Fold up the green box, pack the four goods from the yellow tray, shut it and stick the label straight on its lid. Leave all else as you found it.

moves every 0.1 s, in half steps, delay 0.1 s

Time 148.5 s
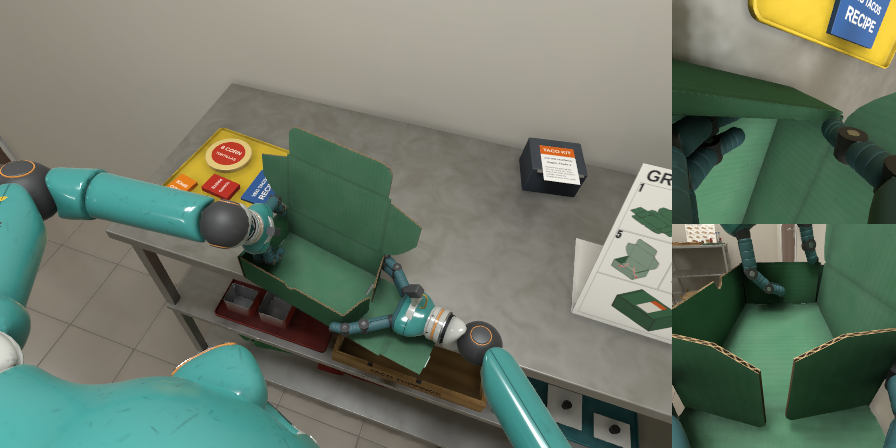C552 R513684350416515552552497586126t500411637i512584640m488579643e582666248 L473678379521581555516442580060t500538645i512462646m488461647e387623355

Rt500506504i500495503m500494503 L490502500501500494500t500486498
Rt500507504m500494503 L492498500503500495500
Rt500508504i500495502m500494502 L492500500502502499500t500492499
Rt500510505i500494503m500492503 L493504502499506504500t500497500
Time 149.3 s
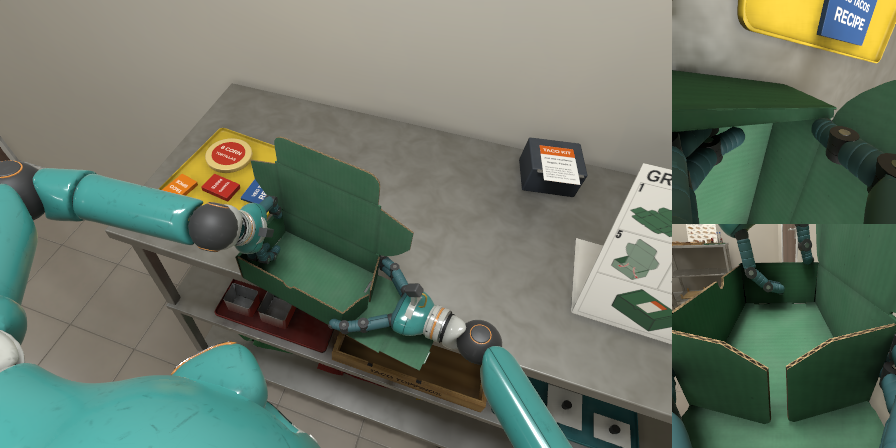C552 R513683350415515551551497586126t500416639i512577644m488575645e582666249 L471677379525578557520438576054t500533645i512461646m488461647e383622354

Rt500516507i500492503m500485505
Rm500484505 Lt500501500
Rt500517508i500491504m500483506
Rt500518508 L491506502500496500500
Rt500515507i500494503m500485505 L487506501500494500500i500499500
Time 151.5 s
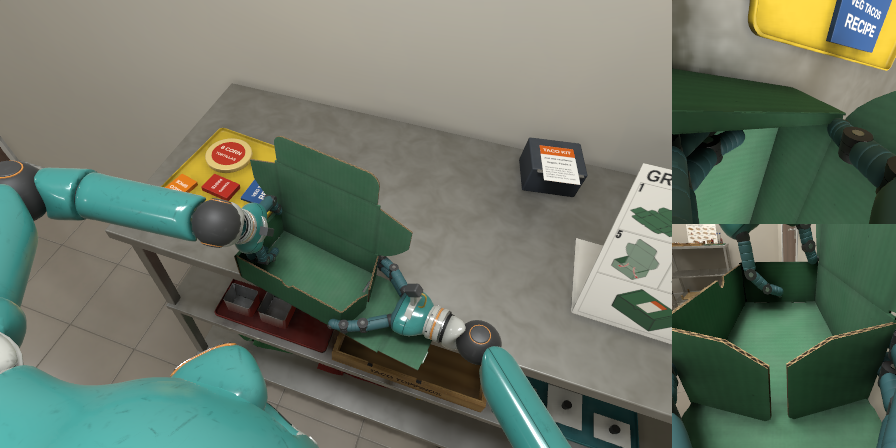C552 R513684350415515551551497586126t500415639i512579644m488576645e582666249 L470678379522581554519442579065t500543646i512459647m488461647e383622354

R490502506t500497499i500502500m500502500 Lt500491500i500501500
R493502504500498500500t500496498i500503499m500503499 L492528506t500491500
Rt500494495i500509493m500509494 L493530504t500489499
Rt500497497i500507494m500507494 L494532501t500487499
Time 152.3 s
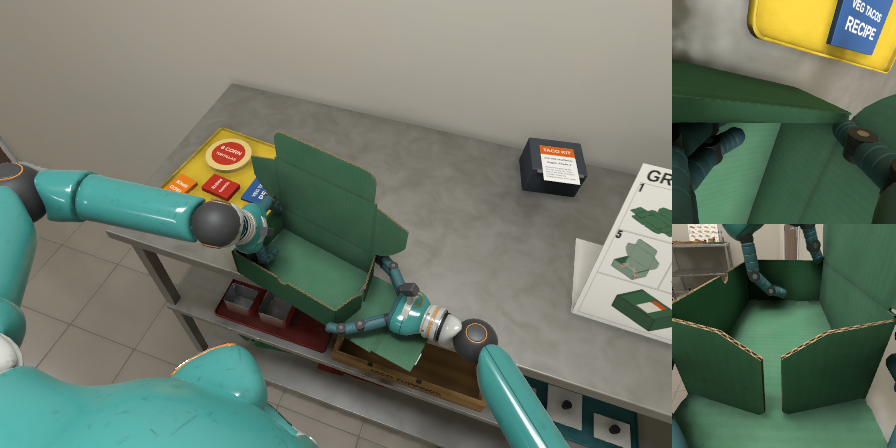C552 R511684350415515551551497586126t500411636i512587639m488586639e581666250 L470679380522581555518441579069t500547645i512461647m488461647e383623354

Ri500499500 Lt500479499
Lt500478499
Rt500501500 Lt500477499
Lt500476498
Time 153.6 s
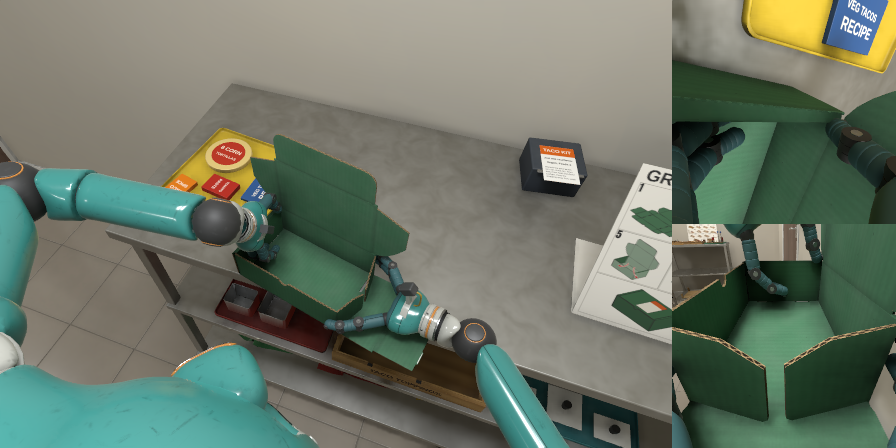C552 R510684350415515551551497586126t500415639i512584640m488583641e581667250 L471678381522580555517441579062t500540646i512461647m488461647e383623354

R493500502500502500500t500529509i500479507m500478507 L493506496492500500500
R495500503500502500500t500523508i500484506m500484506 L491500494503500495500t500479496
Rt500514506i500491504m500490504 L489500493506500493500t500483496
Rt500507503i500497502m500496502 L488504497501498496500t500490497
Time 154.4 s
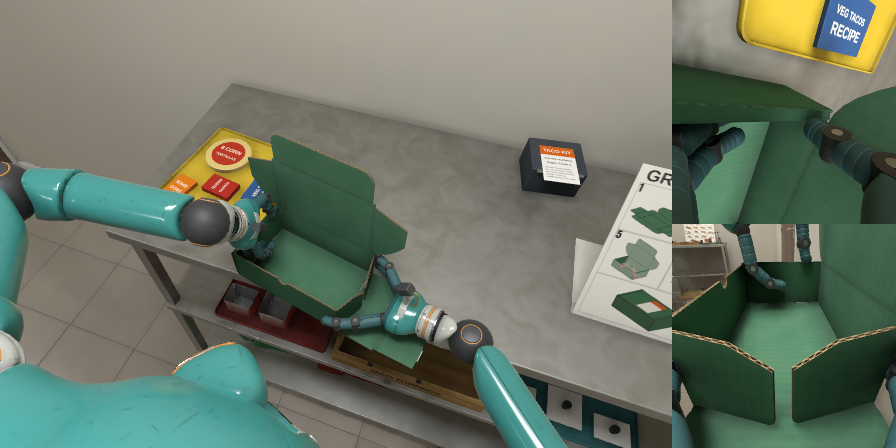C552 R510684351416515552552497585126t500418641i512581642m488580643e581667250 L468676381525578558515438577046t500524644i512461647m488461647e379621353

Rt500501500i500501499m500501499 Lt500509501
Rt500499500m500501500 Lt500510501
Rt500502501i500499501m500499501 Lt500510501
R499504496t500507504i500495503m500494503 L500506500
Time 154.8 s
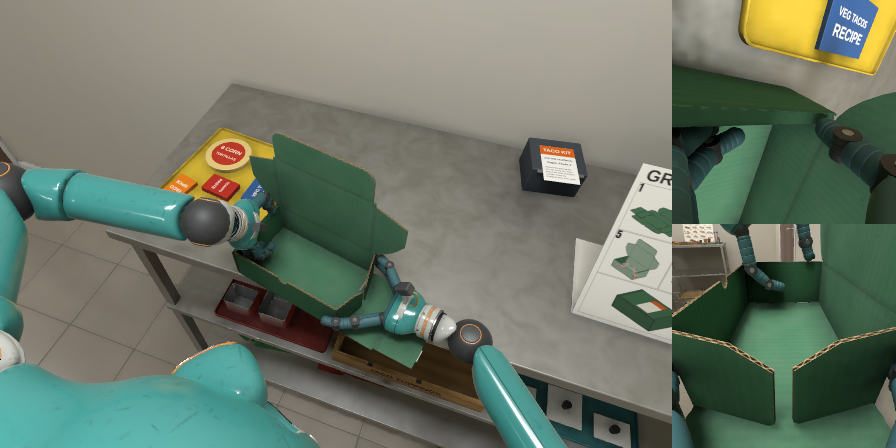C552 R509684351416515552552497585126t500417640i512582641m488582641e581667250 L468676381525578557514439578056t500535645i512461647m488461647e379622353

R499506494t500510504i500493503m500492503 Lt500504500
Rt500508504m500494503
Rt500506503i500494503
Rm500494503
Rt500505502i500496502m500495502
Rt500503501i500498501m500497501
Rt500501500i500499500m500500501
Rt500499499i500501499m500502499 Li500501499
R500502500i500501499
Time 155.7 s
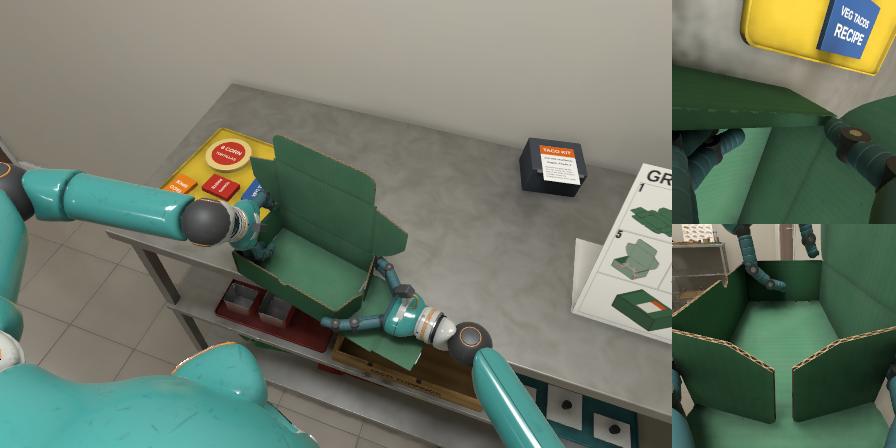C552 R509684350416515553553497585126t500418641i512582641m488581642e581667249 L468677381525578557514439578062t500540645i512461647m488461647e379622353

hold
hold
R498502500 L500504502
L499508504498500501500
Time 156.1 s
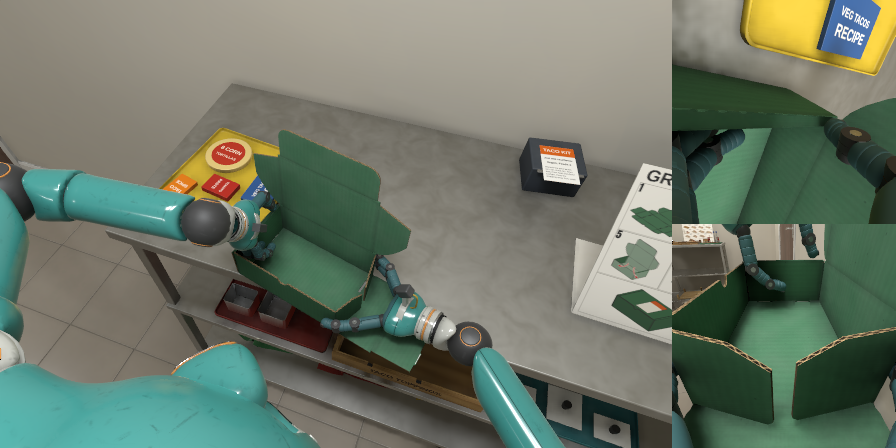C552 R509684350416515553553497585126t500417640i512584640m488583641e581667249 L468677381525578557514439578062t500540645i512461646m488461647e379622353

Rt500501501i500498501 L499512504496500501500
Rt500499500i500501500 L499512504493502502500
Rt500503502i500498501m500496502 L499516506i500500501
Rt500507503i500495502m500494502 L499522506495502505500
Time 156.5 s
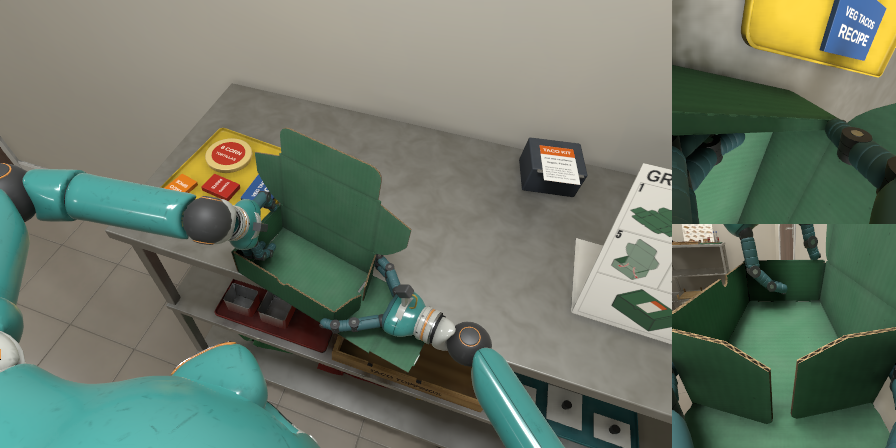C552 R509684350416515553553497585126t500416640i512585639m488583641e581667249 L468678381525580555515441579063t500541645i512462646m488461647e379622353

Rt500505503i500495503m500497502 L499528504492502506500t500498501
Rt500504502 L497534505492504508500
Ri500497502m500498502 L497536503492504508500t500494501i500499500
Rt500502501i500498501m500498501 Lt500490501
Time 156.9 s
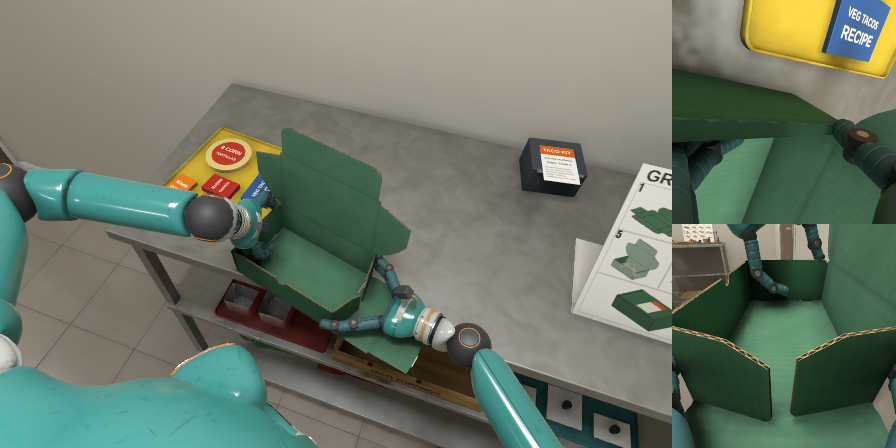C552 R509684350416515553553497585126t500417640i512585640m488582642e581667249 L468679382524581554517442579068t500547645i512462647m488461647e380622353

Rt500501500i500499500m500499500 Lt500488501
Rt500499500 Lt500486501
Rm500500499 L499530504t500484501i500498501
R501498504500500500500i500500501m500501500 L499522504489502503500t500482501
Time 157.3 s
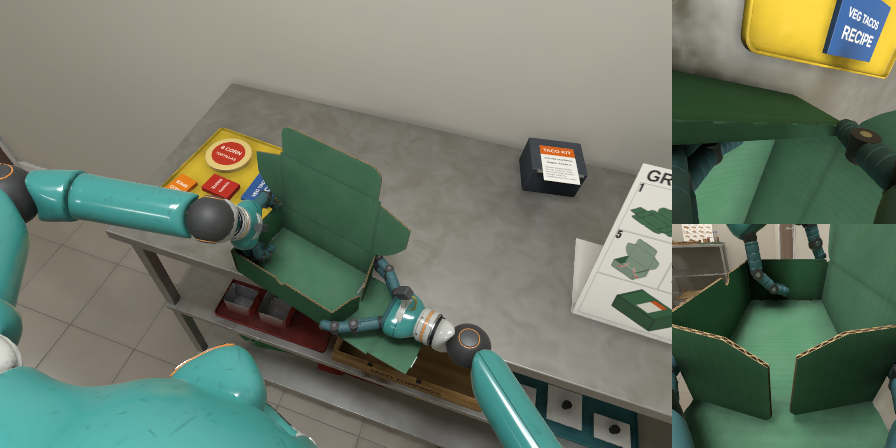C552 R509685350416515553553497585126t500416640i512585639m488582641e581667249 L468680382523581554518441579070t500549645i512462646m488461647e380622353

R501498506500502500500t500501500 L497508503490500500500t500481501i500498501
R499498506t500501500i500500501m500500501 L498496501493498496500t500480500
R497498503500504500500 L499492498501500494500t500481500
R496498501m500499500 L498492493505504497500t500484499
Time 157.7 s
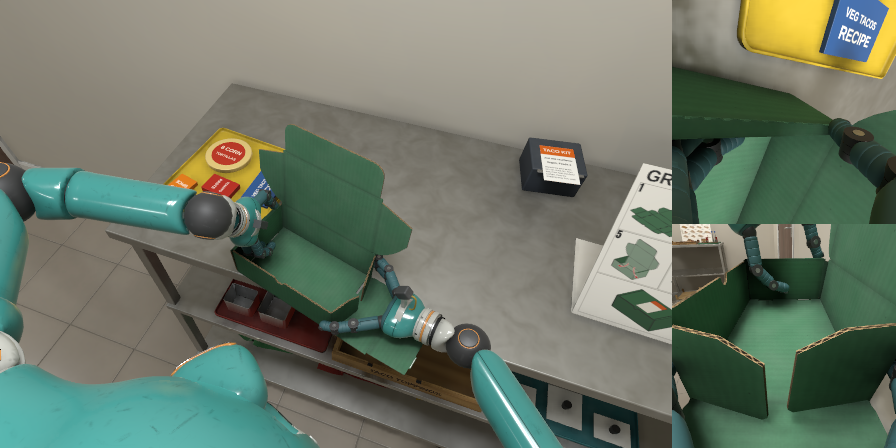C552 R509685350417515553553497584126t500413638i512586640m488583641e581667249 L468678383525581554515442580065t500542646i512458647m488461647e379622353

R494498501500504500500i500500499 L500498492504508501500i500503499
Rt500502501 L501502494501506504500t500492498i500504499
R498502501500502500500 L501506496497504503500t500495498i500504499
Rt500503502i500498501m500499501 Lt500497498i500504499
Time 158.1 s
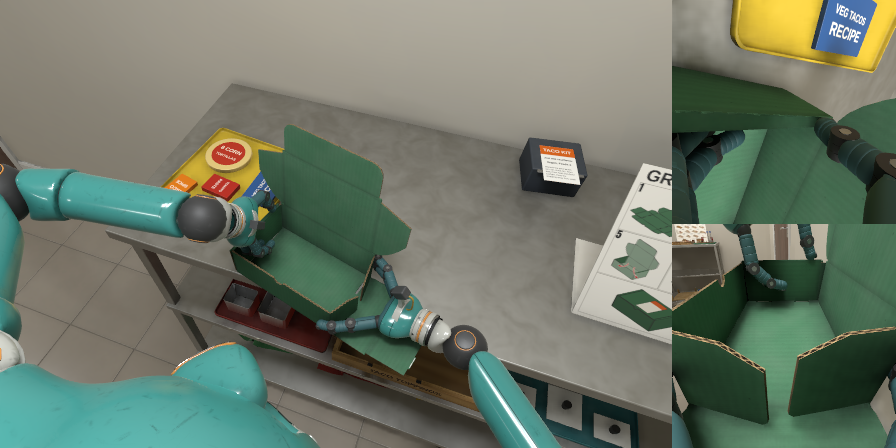C552 R508684350418516555555497583126t500413638i512586639m488582641e581667248 L468676382527578556517438577055t500532646i512458647m488461647e378621352

Rt500507504i500496502m500496502 Lt500499499i500504499
Rt500510505i500493503m500493503 Lt500500499i500504500
R500502500i500494503 Lt500501500
Rt500506503i500497502m500496502 Lt500502500
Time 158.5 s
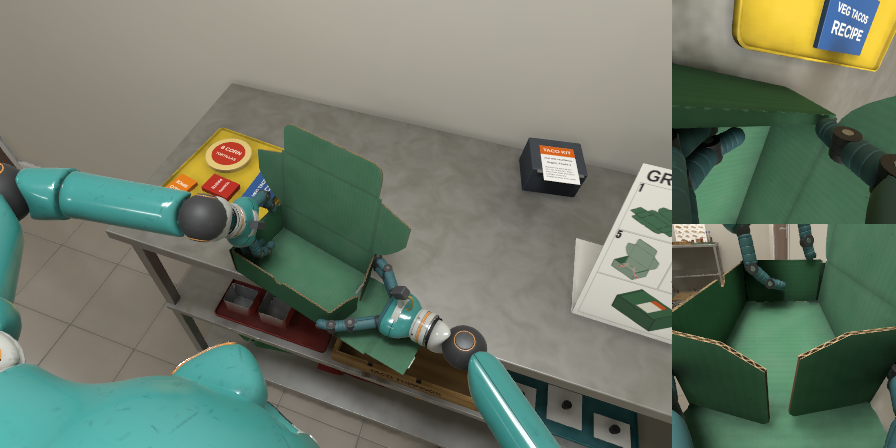C552 R508684350418515555556497583126t500415639i512585639m488581642e581667248 L468677382527579555517439578055t500534645i512461646m488461647e378621352

Lt500502500
Rt500506503i500498501m500496502 Lt500503500
R500502500t500517507i500489505m500486505 Lt500503500
R498502500t500530510i500478508m500475508 Lt500503501i500499500
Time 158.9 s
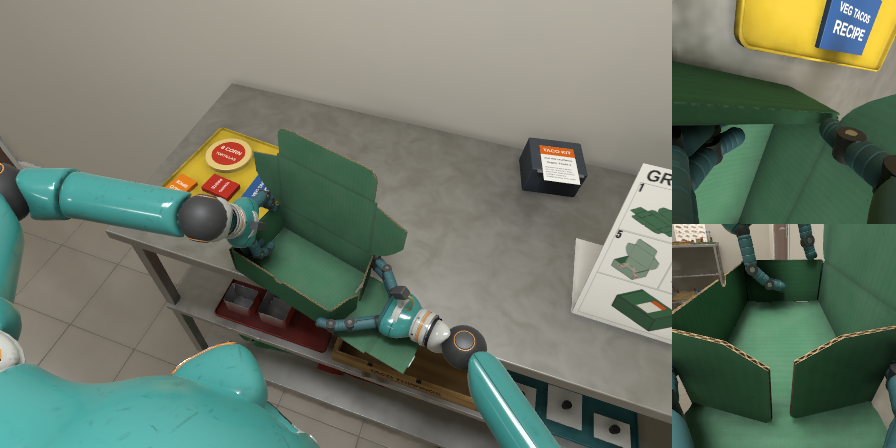C552 R508684350418515555556497583126t500416640i512583640m488580643e581667248 L468677382527579555518440578057t500537645i512463647m488461647e378621352

R499502498500502500500t500534510i500476508m500472508 Lt500503501
R499502498t500535509i500477507m500470508 Li500498500
R499502498
Rt500531508i500481506m500473507 Li500498500
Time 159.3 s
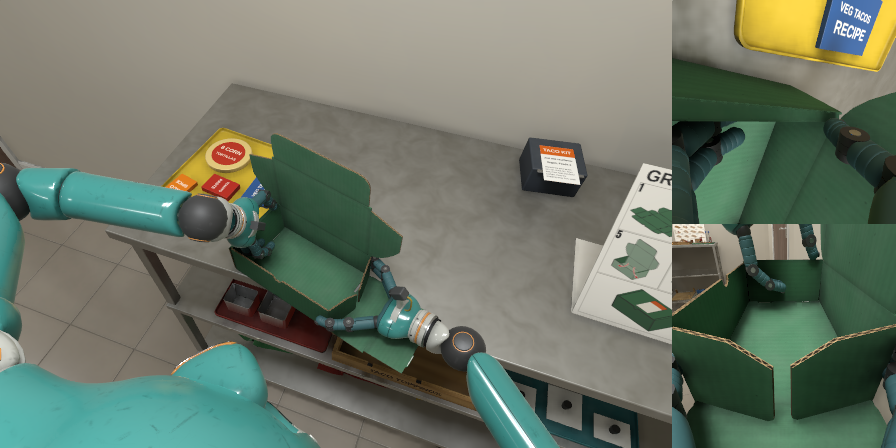C552 R508684350418515556556496583126t500420642i512578643m488577644e581667248 L468677382527579555518440578061t500540646i512463647m488461647e378621352

R504502501500500500500t500533509i500479507m500470508 L501500496504500501500i500497500
R512502501500496500500 L504500491506498499500
R524502502500490500500 L508502483504494499500
R532502504500486500500t500532508i500481506m500474507 L513502481502488500500
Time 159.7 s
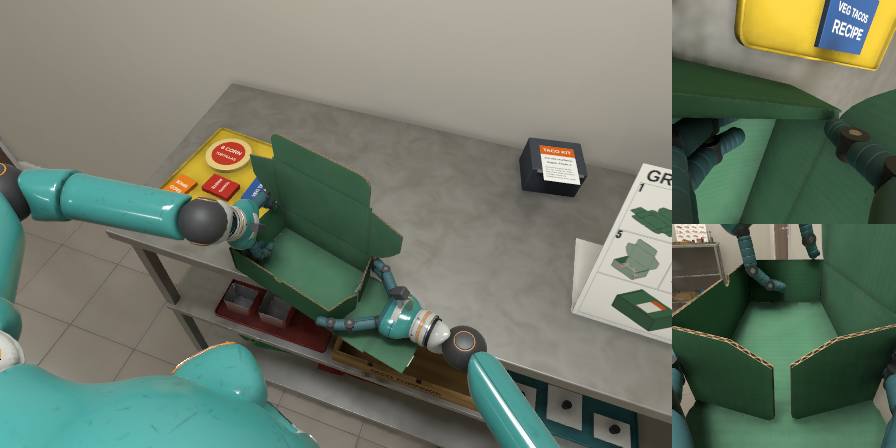C552 R508684350418515554555497584126t500419642i512578643m488577644e581667248 L468677381527578557517438576062t500540646i512461646m488461647e378622353

R536502505500484500500t500525508i500486505m500479507 L517502480502484500500
R536502503500484500500t500521507i500490504m500482506e507488520 L519500480500484500500
R536502503500484500500t500518506i500492503m500484505 L517500480500484500500e542508512
R534502502500484500500t500516506i500494503 L515500479500484500500
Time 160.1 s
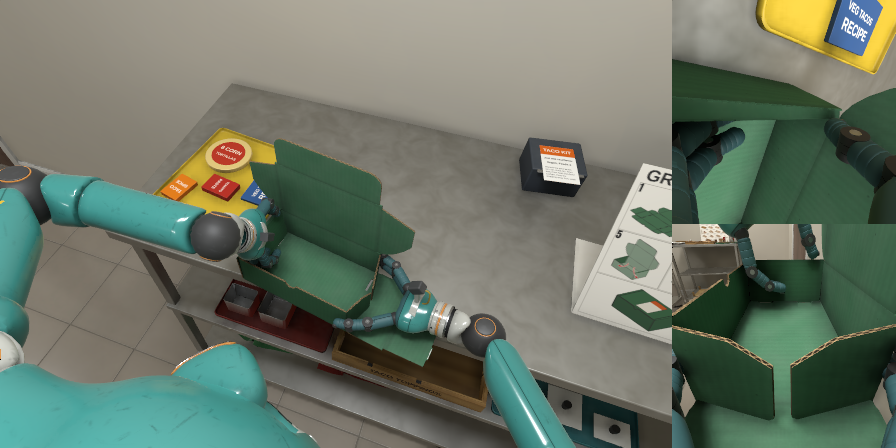C552 R515684350412515545545497589126t500419642i512579643m488578644e582666252 L471677377521577560509437577062t500540646i512461646m488461647e385625355

R530502503500488500500t500517506i500491503m500482506 L513500482500486500500
R522502503500490500500t500530508i500481506m500472508 L507502487500490500500
Rt500534509i500479507m500469508 L501502496
Rt500532509i500482506m500472508 L496504501i500501500
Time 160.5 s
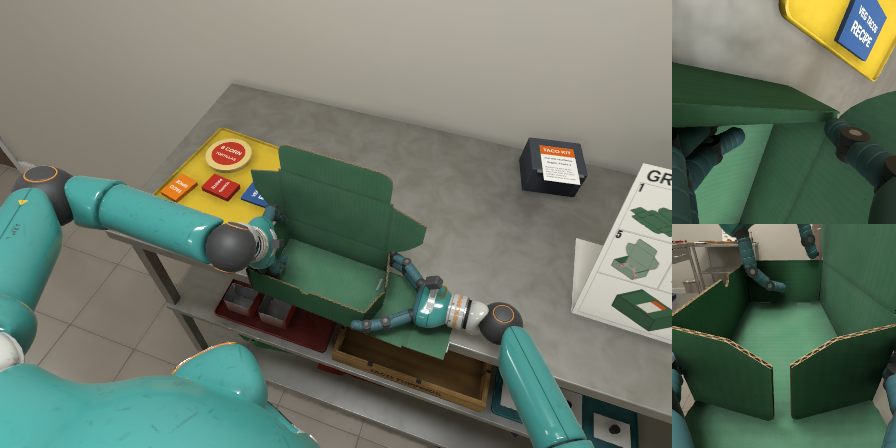C552 R520684350408515536536497593126t500419642i512578643m488577644e582664256 L474677373515577562501437578063t500540646i512460646m488461647e393627356

Rt500524508i500488505m500478507 L495504503500500502500
Rt500516506i500494503m500484506 Li500502501
Rt500509504i500499501m500489504
Rt500516506i500493503m500482506
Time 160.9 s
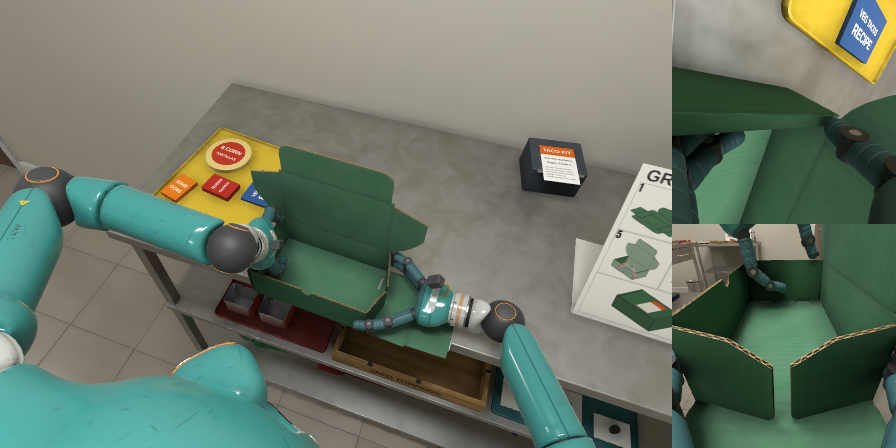C552 R521684350408515535535497593126t500419642i512579643m488578644e582664256 L473677373514577562501437578063t500540646i512460647m488461647e393627356

Rt500528508i500483506m500472508
Rt500531509i500481507m500470508
Rt500533509i500480507m500468508 L497502503
R502502500t500534509i500480506m500467508 L494504509500504500500i500501499
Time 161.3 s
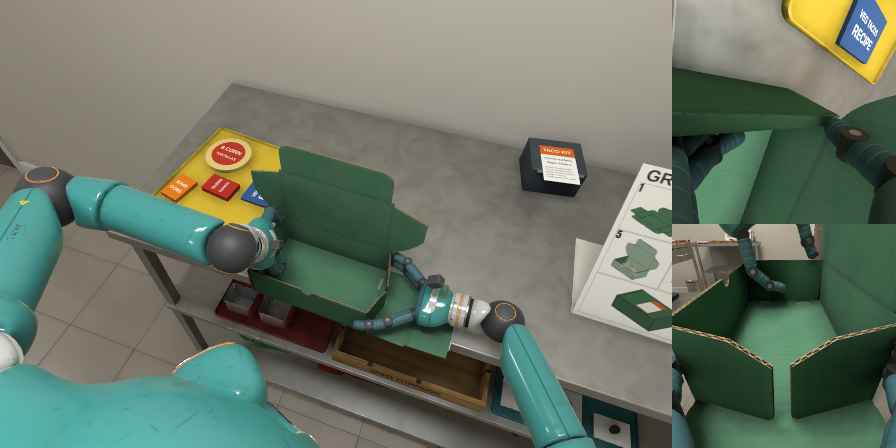C552 R521684350408515536536497593126t500420642i512578643m488577644e582664256 L473677373514577562501437578062t500540646i512461647m488461647e393627356

L493506511i500502499
Ri500481506 L494508509495502503500
Rt500530508i500484505m500471507 L496512507493500504500
Rt500522507i500490504m500477507 L496514507493500504500
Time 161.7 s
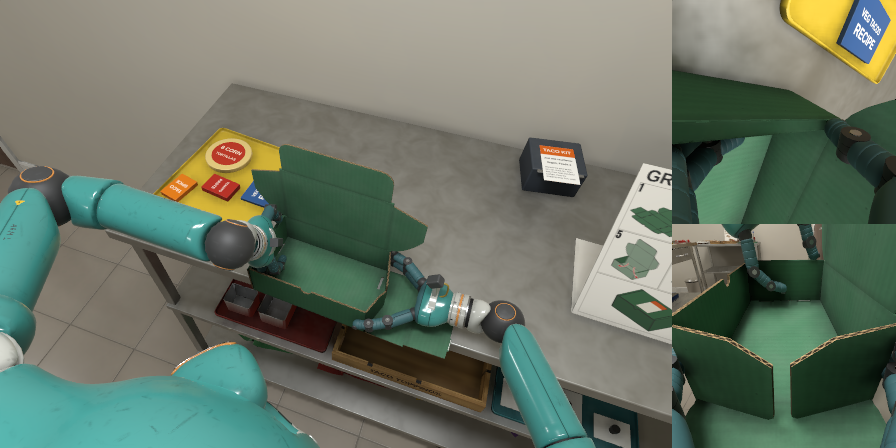C552 R520684351408515536536497593126t500420642i512578643m488577644e582664256 L473678374515579560502439579063t500541646i512461646m488461647e391627356

Rt500519506i500492503m500480506 L496518507493502504500
Rt500515505i500494502m500482506 L496524507492502506500t500497500i500501501
Rt500513505i500496502m500483506 L496528507490502506500
Rt500511505i500496502m500484506 L496534507490502506500t500494500
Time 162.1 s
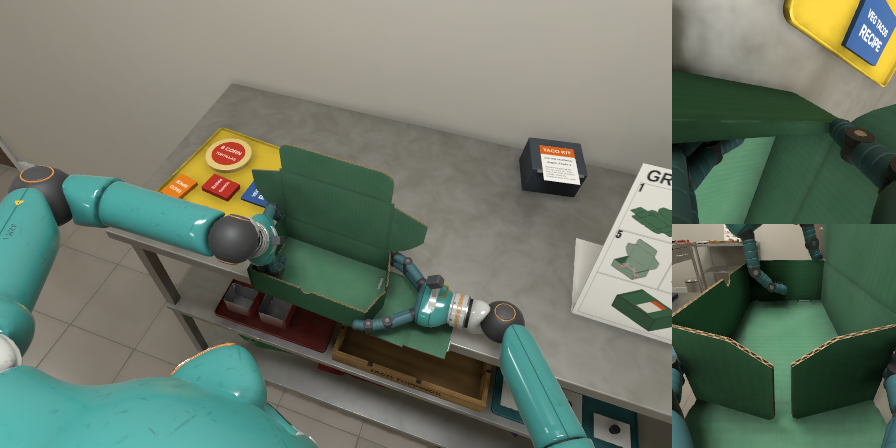C552 R520684350408515536536497593126t500420642i512579642m488578643e582664256 L473679374514581558503442581066t500545645i512462646m488461647e392626356

Rt500515506i500493503m500479507 L496536509490502506500
Rt500528508i500483506m500468508 Lt500490500i500499501
Rt500532508i500479507m500465508 Lt500487501
Rt500535509i500476508m500461509 Lt500485501
Lt500484501
L495524505495504503500t500483501i500499501
